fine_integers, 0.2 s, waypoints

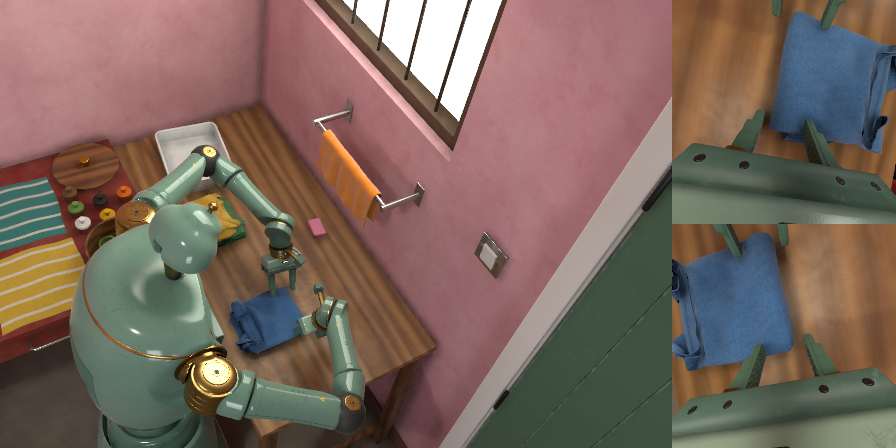R 461 -60 38, -9 40 -91, 100 1 -10, 54. L 457 88 36, -10 -40 -91, -99 2 10, 54. Base. Camera -95 -833 1672, 39 51 -77, 87 -49 12
46124,-5992,3752,-19656,-19368,-3147,5399,45715,8759,3589,19553,-19493,3025,5368,0,0,0

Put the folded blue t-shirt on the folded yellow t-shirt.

46074,-5638,2817,-19653,-19372,-3163,5399,45680,8472,2645,19556,-19491,3020,5368,-1,-3,-4
